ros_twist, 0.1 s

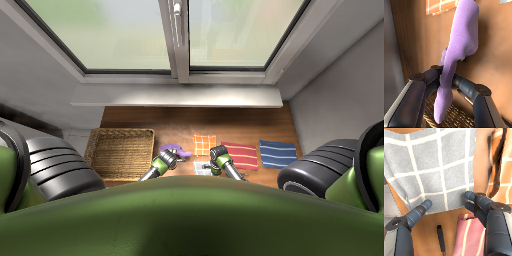R 177 -142 34, 4 0 -100, 100 0 4, 62, tips 0 -40 146, 12 39 147, -12 40 147. L 275 118 76, 59 0 -81, -81 0 -59, 0, tips 0 6 143, 12 -4 146, -12 -5 146. Base. Head 0 69. Camera 86 0 1016, 36 0 -93, 0 -100 0

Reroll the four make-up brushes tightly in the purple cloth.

right_twist: {linear: {x: 0.027, y: 0.011, z: 0.039}, angular: {x: -0.03, y: -0.18, z: -0.01}}
right_gripper: {position: 0.062}
right_thumb: {thumb_x: 0.000, thumb_y: 0.000, thumb_z: 0.000}
right_index: {index_x: 0.000, index_y: 0.000, index_z: 0.000}
right_middle: {middle_x: 0.000, middle_y: 0.000, middle_z: 0.000}
left_twist: {linear: {x: 0.036, y: 0.002, z: 0.101}, angular: {x: 0.07, y: 0.21, z: -0.01}}
left_gripper: {position: 0.000}
left_thumb: {thumb_x: 0.000, thumb_y: 0.000, thumb_z: 0.000}
left_index: {index_x: 0.000, index_y: 0.000, index_z: 0.000}
left_middle: {middle_x: 0.000, middle_y: 0.000, middle_z: 0.000}
cmd_vel: {linear: {x: 0.000, y: 0.000}, angular: {z: 0.00}}
head: {pan: 0.00, tilt: 0.00}
